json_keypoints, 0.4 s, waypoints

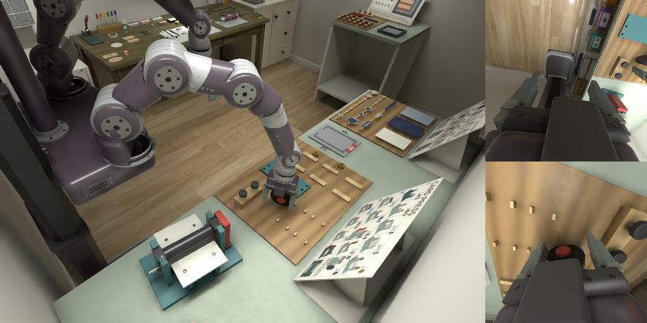R 414 -429 896, 0 1 -100, -47 88 1, 79. L 413 -42 1147, 0 0 -100, 0 -100 0, 94. Base. Camera -142 -769 1679, 53 49 -69, 71 -70 5
{"right": {"points": [414.5, -429.8, 1015.7, 437.4, -472.8, 895.3, 390.8, -385.0, 896.1]}, "left": {"points": [413.1, -41.9, 1267.3, 412.9, -98.7, 1147.2, 412.9, 15.3, 1147.4]}, "base": [0.0, 0.0, 0.000]}

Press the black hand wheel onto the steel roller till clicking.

{"right": {"points": [427.6, -433.0, 1014.5, 442.6, -465.4, 894.2, 412.1, -398.7, 894.8]}, "left": {"points": [413.4, -42.3, 1267.2, 413.1, -99.0, 1147.1, 413.1, 15.0, 1147.3]}}
